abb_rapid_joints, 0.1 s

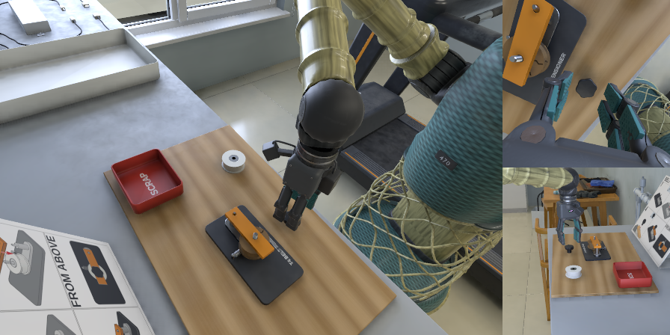R joints 127 23 62 99 -58 -76 -54, 712 11 923, 1 -1 -100, -89 -46 0, 52. Torso joints 425. Camera 980 260 1397, -36 -58 -73, -90 43 10
MoveAbsJ [126.9,22.9,62.4,99.0,-58.0,-75.8,-53.7], vmax, fine, tool0;
g_MoveTo 52.4;
Set_torso [424.9];

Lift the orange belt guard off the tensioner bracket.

MoveAbsJ [127.4,21.6,62.6,93.7,-55.7,-78.8,-53.4], vmax, fine, tool0;
